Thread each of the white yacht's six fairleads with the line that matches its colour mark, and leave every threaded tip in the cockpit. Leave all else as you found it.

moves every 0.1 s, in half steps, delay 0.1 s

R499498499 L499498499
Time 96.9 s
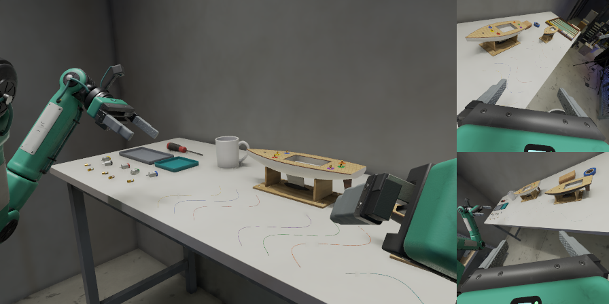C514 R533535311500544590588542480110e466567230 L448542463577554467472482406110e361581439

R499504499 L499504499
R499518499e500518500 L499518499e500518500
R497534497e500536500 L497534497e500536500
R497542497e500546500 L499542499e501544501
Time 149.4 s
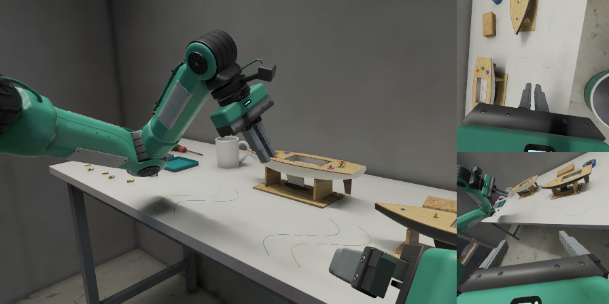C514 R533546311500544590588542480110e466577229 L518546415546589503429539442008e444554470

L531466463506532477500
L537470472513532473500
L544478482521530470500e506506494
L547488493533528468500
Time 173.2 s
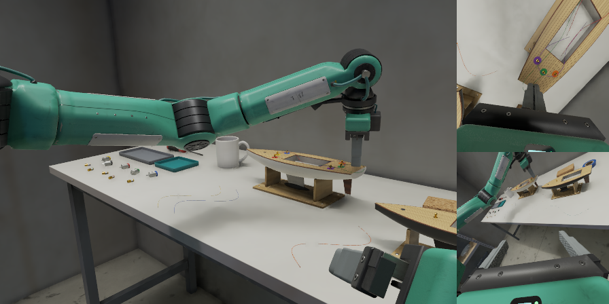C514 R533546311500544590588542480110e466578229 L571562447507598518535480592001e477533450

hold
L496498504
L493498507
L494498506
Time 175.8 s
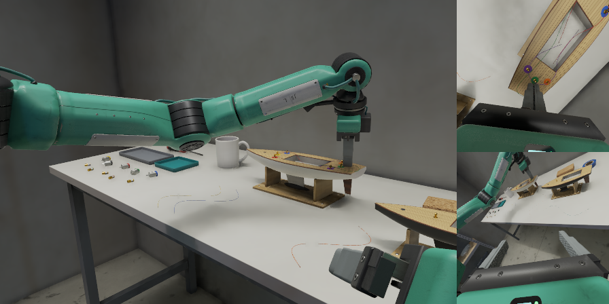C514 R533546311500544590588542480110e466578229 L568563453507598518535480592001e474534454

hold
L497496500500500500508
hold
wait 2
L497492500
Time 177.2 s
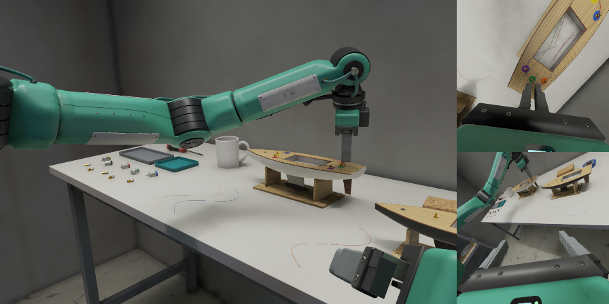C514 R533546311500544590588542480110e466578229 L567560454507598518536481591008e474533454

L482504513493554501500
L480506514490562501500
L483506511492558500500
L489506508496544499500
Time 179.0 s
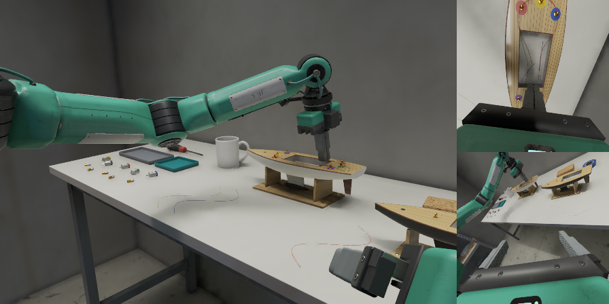C514 R533546311500544590588542480110e466578229 L556563464517598508577482562001e459535468

L459506535504488490500
L467516527503494494500
L477522520
L486520514
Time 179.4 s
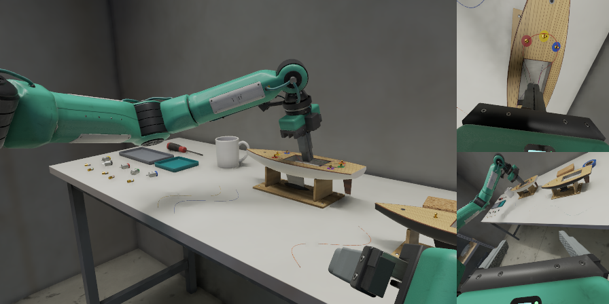C514 R533546311500544590588542480110e466578229 L548566472522597512571476566001e447536475

L491512506
hold
hold
hold
L499496499501500499508
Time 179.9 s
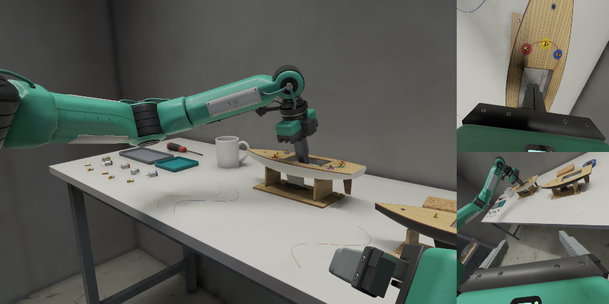C514 R533546311500544590588542480110e466578229 L547568473521597512571476566001e444536477

hold
L496496499500500500500
hold
L497484497
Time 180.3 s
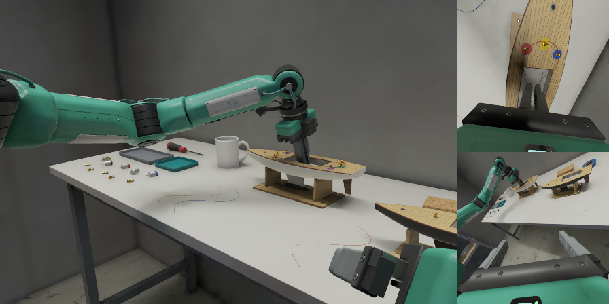C514 R533546311500544590588542480110e466578229 L547568473522597512571476566007e444536477

L499460496500502500500
L493448482506522500500
L479458456514554500500
L472474438521576502500
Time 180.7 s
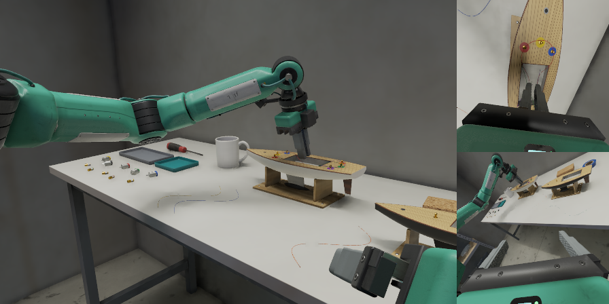C514 R533546311500544590588542480110e466578229 L547562472522597512575475561007e445534477

L471488430524586504500
L472496429525588503493
L471498430525588503500
L469498432527586504500
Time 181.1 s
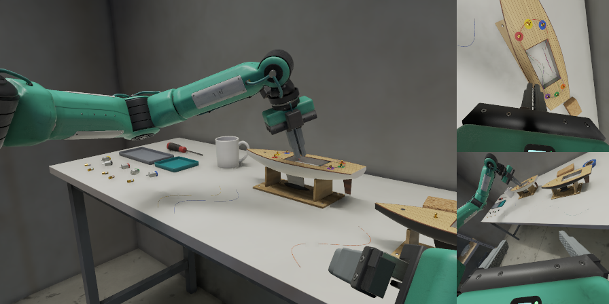C514 R533546311500544590588542480110e466578229 L541558458529595513596470502000e439532480

L472500432528586506500
L475506432528586509500
L476510433528586512500
L479514436527586516510
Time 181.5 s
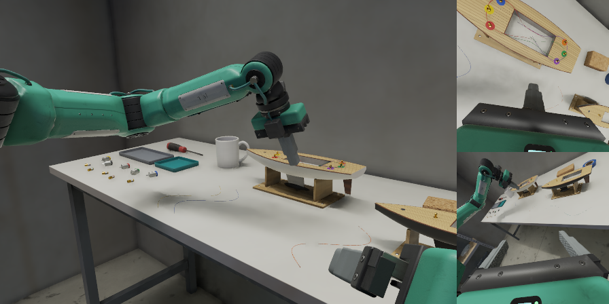C514 R533546311500544590588542480110e466578229 L535559444534593513577480439000e437531481

L481518438525586517509
L482522439524586519500
L482526442522586520500
L483530443520588523500
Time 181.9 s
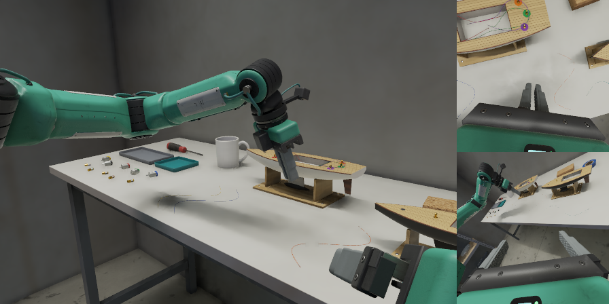C514 R533546311500544590588542480110e466578229 L531563431530595510525503403008e441533479

L485532445515586524500
L488534445513588524500
L489534446511588523500
L489534446507588521500
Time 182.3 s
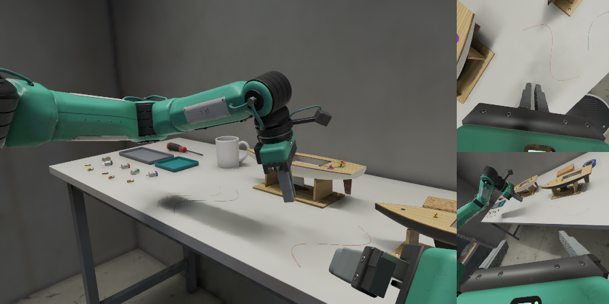C514 R533546311500544590588542480110e466578229 L528571419519598506459514410008e447535475

L488534445504588521500
L488534448503588520500
L488532450500584517500e531508475
L490526459498568513500e527502479
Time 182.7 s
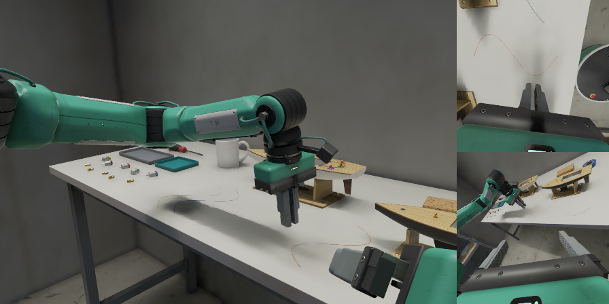C514 R533546311500544590588542480110e466578229 L526579407507600502411507455008e454538470

L493516470499546510500e520506483
L496506484499524504500
L496500493499510501500
hold
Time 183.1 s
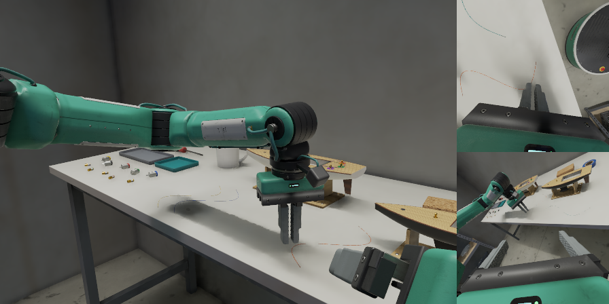C514 R533546311500544590588542480110e466577229 L524583401500600500401500490008e458539467

hold
hold
L504512484500504500500
L509526472500510500500
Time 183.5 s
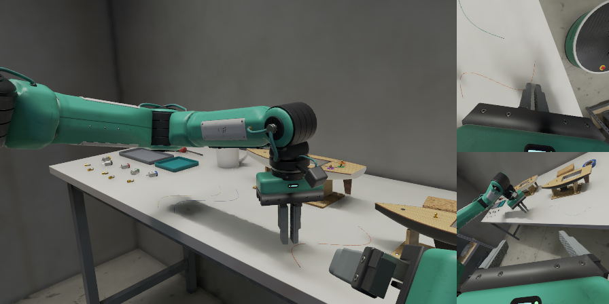C514 R533546311500544590588542480110e466577229 L524583401500600500400500491008e458539467

L507528476
L501520490
L497510497
hold
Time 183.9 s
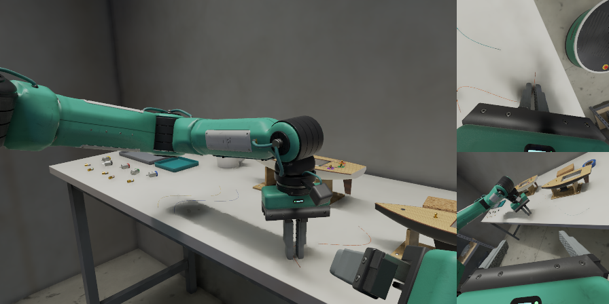C514 R533546311500544590588542480110e466577229 L526588397500600500400500495008e461541464

hold
L497502500500502500500
hold
hold
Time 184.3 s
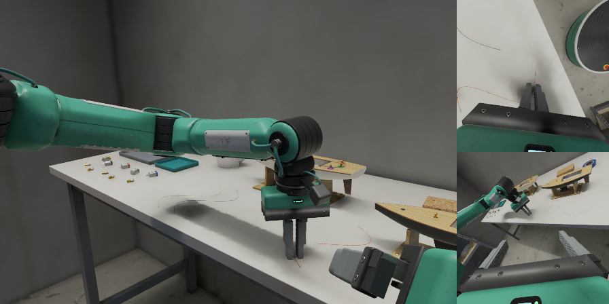C514 R533546311500544590588542480110e466577229 L526588397500600500400500496008e460542464

L497502500500500500497
hold
L499500499
hold
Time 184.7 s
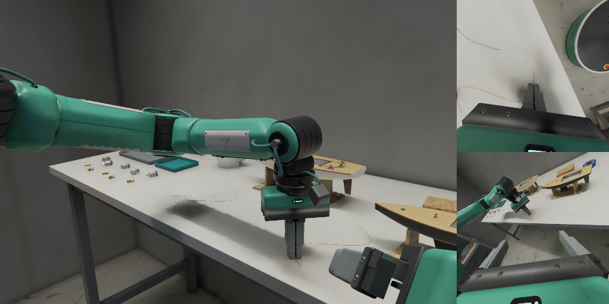C514 R533546311500544590588542480110e466577229 L526588397500600500400500496001e460542464

hold
L497500500500500500496
hold
hold
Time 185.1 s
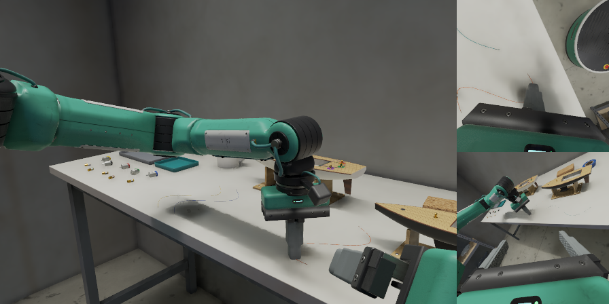C514 R533546311500544590588542480110e466577229 L526588397500600499400500496000e460542464

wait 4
L497500500501498501510
L497500500501498501509
L499500499501500499500
hold
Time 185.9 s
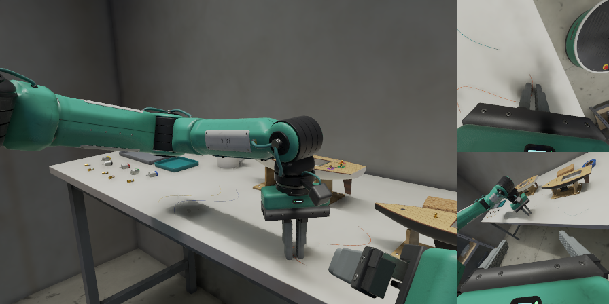C514 R533546311500544590588542480110e466577229 L526588397500600500400500496008e461542464

hold
hold
L500500500500492500500
L501500499500486500500
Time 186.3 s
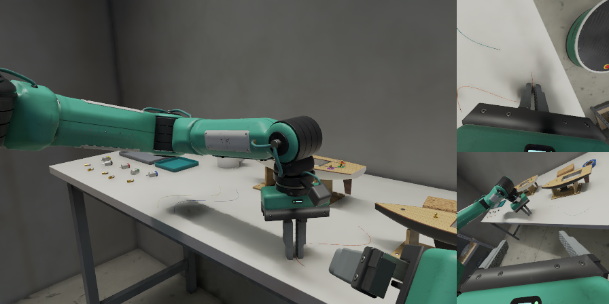C514 R533546311500544590588542480110e466577229 L526588397500600500400500495008e461541464

L501500499500488500500
hold
hold
L499500499500500500497
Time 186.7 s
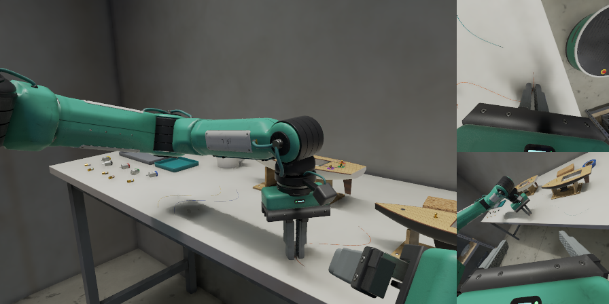C514 R533546311500544590588542480110e466577229 L526588397500600500401500489008e461542464

hold
hold
hold
hold
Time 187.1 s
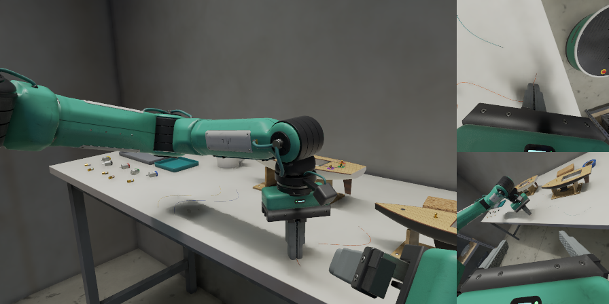C514 R533546311500544590588542480110e466577229 L526588397500600500401500489001e461542464

hold
hold
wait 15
L501478501500500497500
L508452506
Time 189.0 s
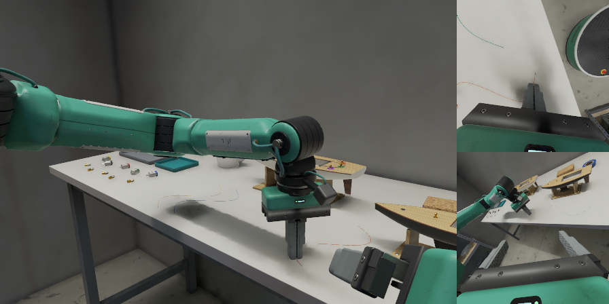C514 R533546311500544590588542480110e466577229 L526588397500600500401500489001e461542464

L524426516500496492500
L539410526502492484500
L546404533503490483500
L549402533503490483500
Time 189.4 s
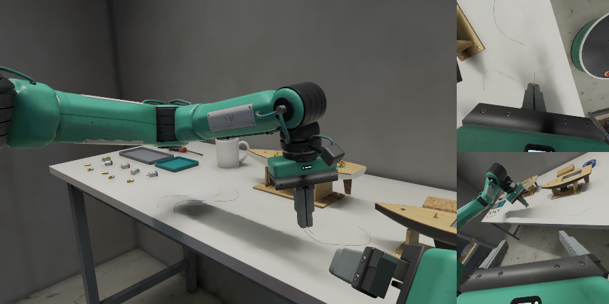C514 R533546311500544590588542480110e466577229 L533572401508600501401508485001e462536465

L548402531503492483500
L545400531502492482500
L539400529500490483500
L535400527500490483500
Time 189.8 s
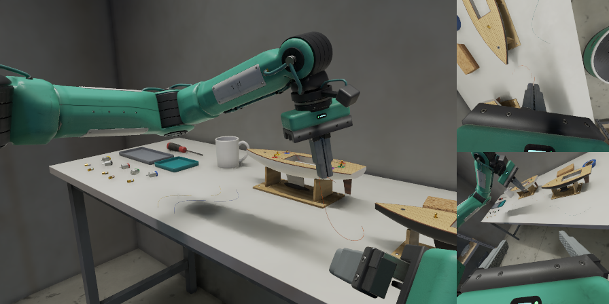C514 R533546311500544590588542480110e466577229 L543551408520598503404520479001e464528465

L529402527502490482500
L524402530500488480500
L515404535499486479500
L508406542499484482500
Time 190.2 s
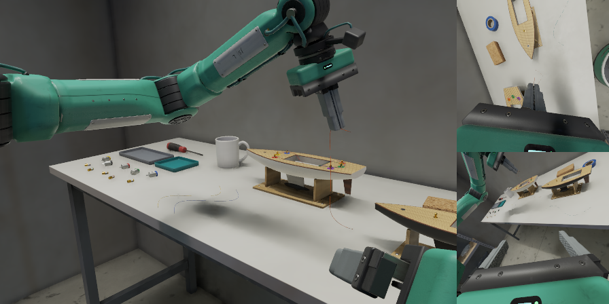C514 R533546311500544590588542480110e466577229 L550531414533594505410533471001e466521464

Re501500501 L501410552499480487500e489454511
L494418559499480493500e483448514
L488430573499480496500e476456518
L485444582499480499500e472460520
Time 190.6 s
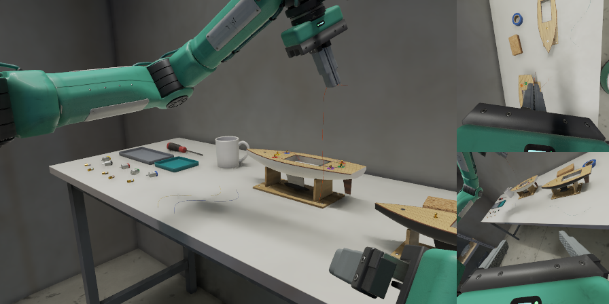C514 R533546311500544590588542480110e466578229 L550512427539591509418539458001e463511467

L484460592500480500500e466466522
L481470597500480500500e466482522
L479482599500482500500
L481486597503482500500
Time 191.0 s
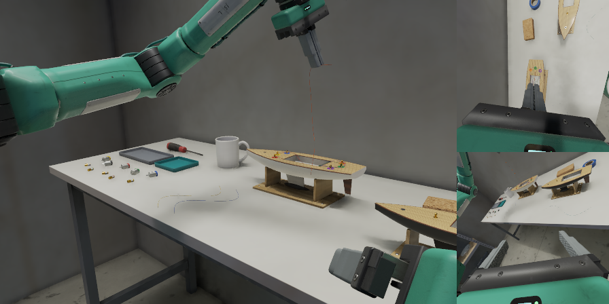C514 R533546311500544590588542480110e466578229 L547505447538592514425539446001e455505473

L482490588503484500500
L484490578503484500500
L485490565501488499500
L488494551500492500500
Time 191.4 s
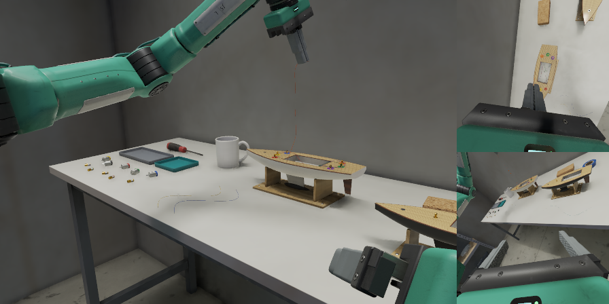C514 R533546311500544590588542480110e466578229 L544503466536591520432540438001e449504476

L491498537
L494506525
L494516514
L496524507
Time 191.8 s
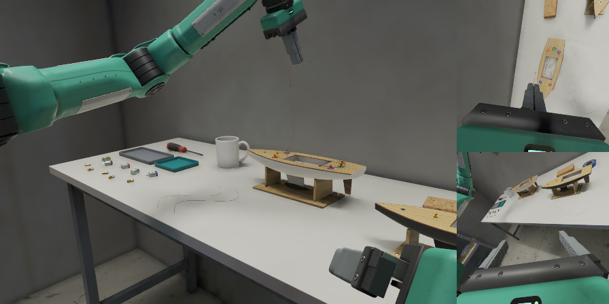C514 R533546311500544590588542480110e466578229 L543504474535592520434539436001e447505478

L497524500
L499522496
L509528486
L520538472499500501500
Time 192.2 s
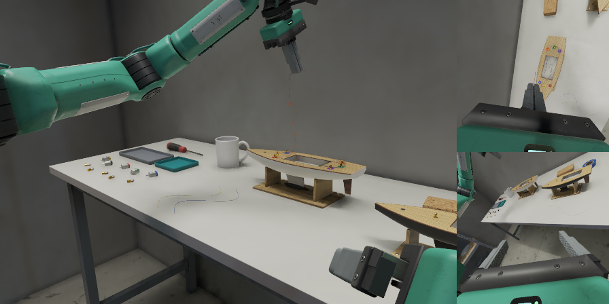C514 R533546311500544590588542480110e466578229 L543510474535591520433539437001e444507479

L534554458496500501500
L541568451494500500500
L546576447494500500500
L544576445496502501500
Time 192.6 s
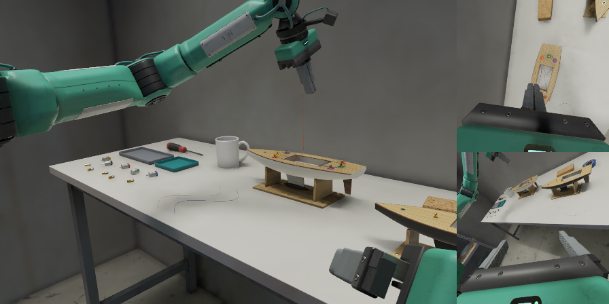C514 R533546311500544590588542479110e466578229 L551523465534592517433537435001e448511477

L546576444496502501500
L544576445494500500500
L543576447494500503500
L539576454494502506500
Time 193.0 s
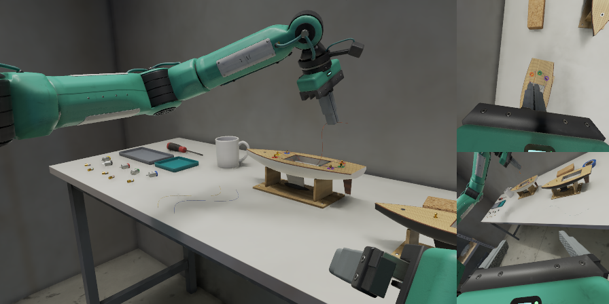C514 R533546311500544590588542480110e466577229 L561540454533593513432533434001e456516473

L534576461494502508500
L527572468493498510500
L524560470491492508500
L521546476491480506500
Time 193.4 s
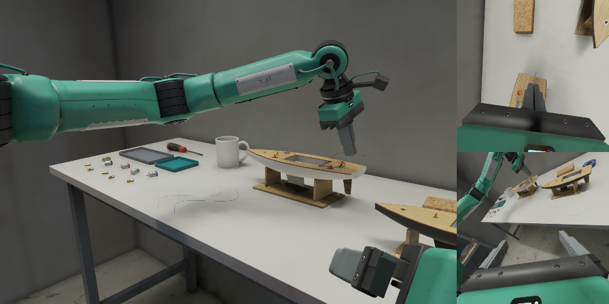C514 R533546311500544590588542479110e466578229 L568557446526596509431525432001e464522466

L519524485486452500500
L516506496480424494500
L513498504479410493500
L511498506479408493500
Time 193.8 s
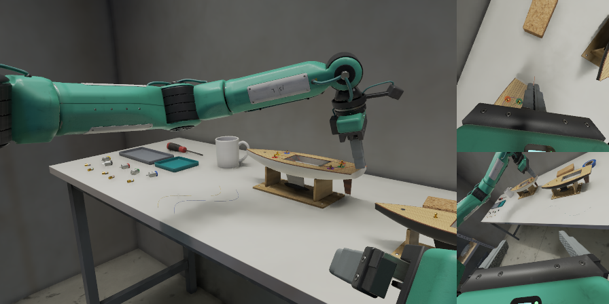C514 R533546311500544590588542480110e466578229 L573562444523597507465515408001e469525461

L513496507477406491500
L514496511477406491500
L513496513479406493500
L510496513479406493500
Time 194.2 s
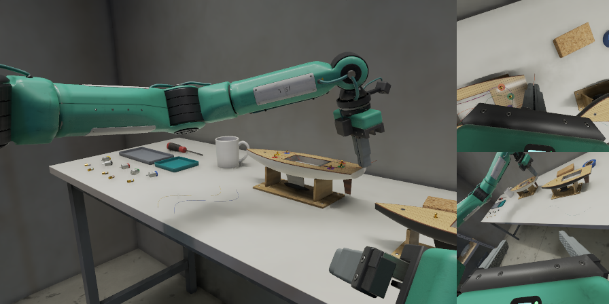C514 R533546311500544590588542479110e466578229 L576562446523597507534498406001e471526458

L507494513480406491500
L503494514480404491500
L501496516479404493500
L500496514479404493500
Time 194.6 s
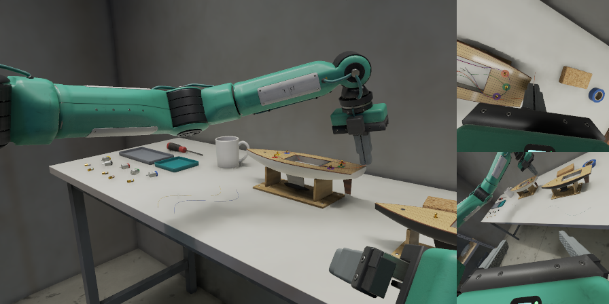C514 R533546311500544590588542480110e466578229 L578561450523597508586484451001e473527456

L497496511482404496500
L491498508483404497500
L490498507486404497500
L489500506490408499500
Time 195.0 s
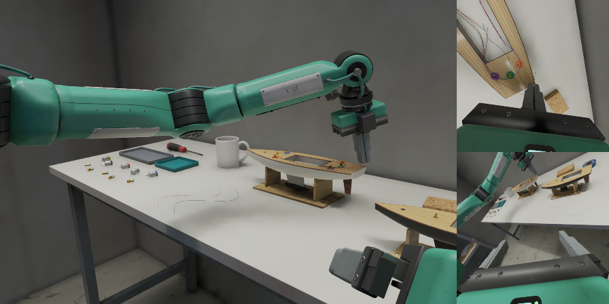C514 R533546311500544590588542480110e466578229 L577562452520598510595478522001e474528455

L491500503493426499500
L493502504496448499500
L494502503497472500500
hold
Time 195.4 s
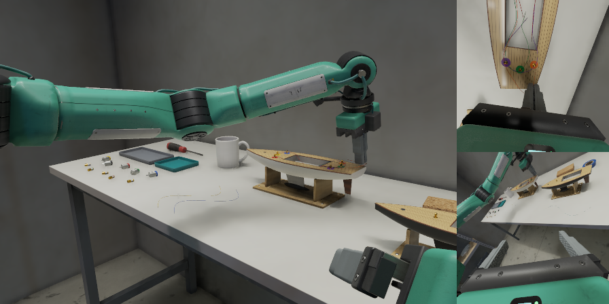C514 R533546311500544590588542480110e466578229 L576563454515598513573480565001e476528453

hold
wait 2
L494500500
L493502504
L493502504
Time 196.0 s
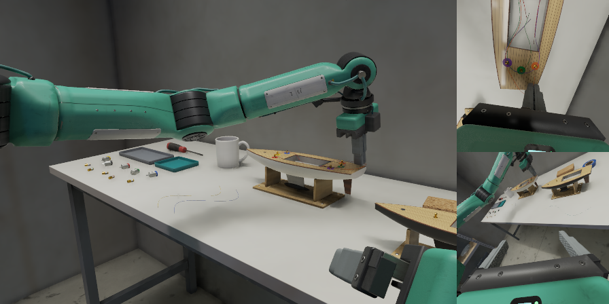C514 R533546311500544590588542480110e466578229 L576563454514598513572480566001e476529453

hold
hold
hold
L496498501
L494498503
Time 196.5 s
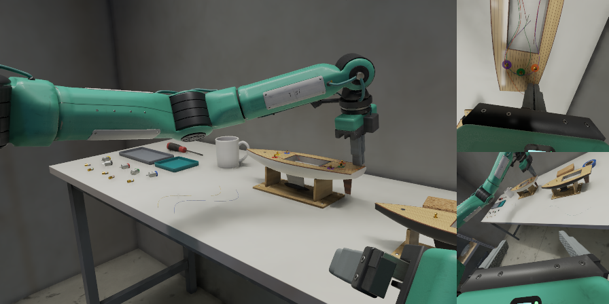C514 R533546311500544590588542480110e466578229 L575564454514598513572480566001e475529453

L494498503
L493498501
hold
L494496500
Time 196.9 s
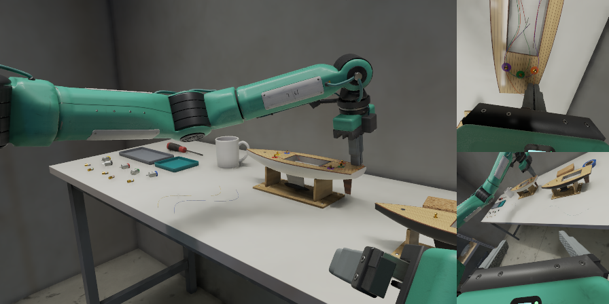C514 R533546311500544590588542480110e466578229 L574564455514598513572480566001e475529454

L493496501
L493496504
hold
hold
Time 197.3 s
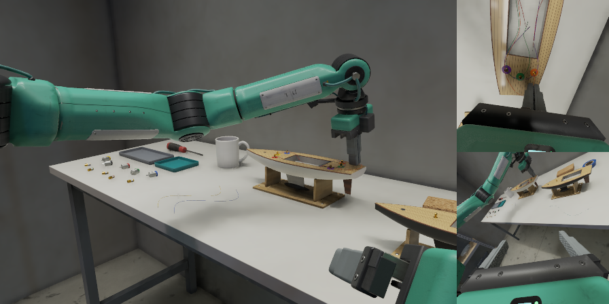C514 R533546311500544590588542480110e466578229 L573564456514598513572480566001e474529455

hold
L497498497
L494498500
L490496504
L487496507
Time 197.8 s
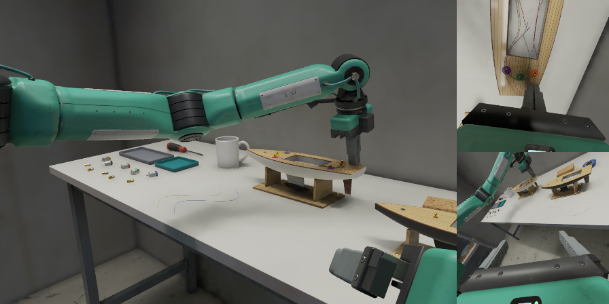C514 R533546311500544590588542480110e466578229 L573564456514598513572480566001e474529455

L486496508
L486496508
L487498507
L490498504
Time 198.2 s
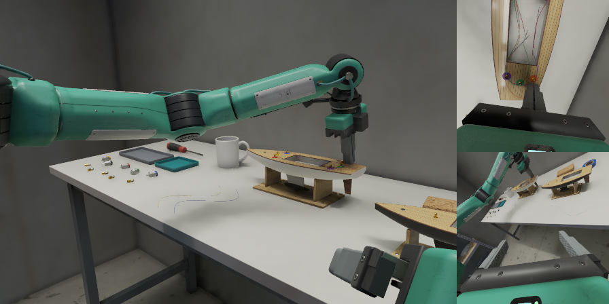C514 R533546311500544590588542480110e466578229 L571563459514598513572480566001e471530458

hold
hold
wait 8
L497498500501500499508
hold
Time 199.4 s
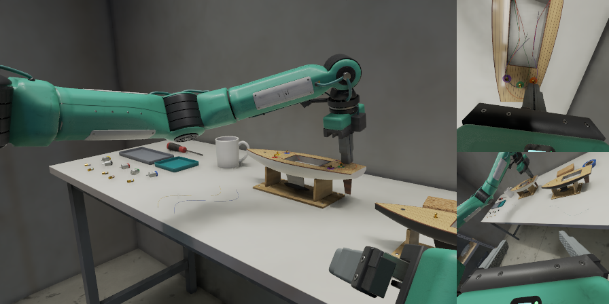C514 R533546311500544590588542480110e466578229 L570564459514598513572481566001e470530459

hold
L497496497
hold
L497488500
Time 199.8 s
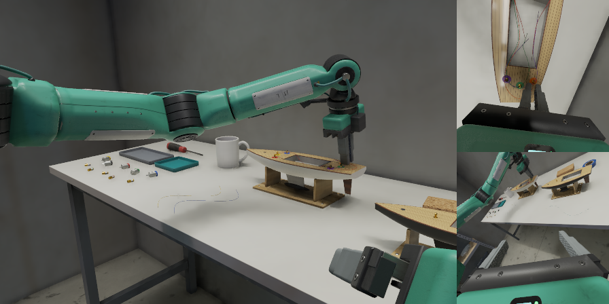C514 R533546311500544590588542480110e466578229 L570564459515598514572480566008e470530459

L494476503
L493478501
hold
hold
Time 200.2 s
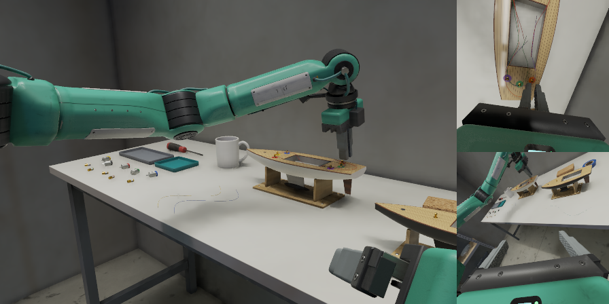C514 R533546311500544590588542480110e466578229 L569561460515598514572480566008e470529459

L489500508493494501500
L479500518487490501500
L476504521487492501500
L482508513490494501500
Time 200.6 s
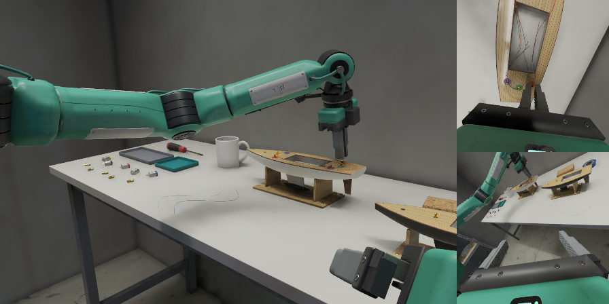C514 R533546311500544590588542480110e466578229 L567561463513599509569484570008e469529461

L490512504
L496512499
L497506497500500500500
hold
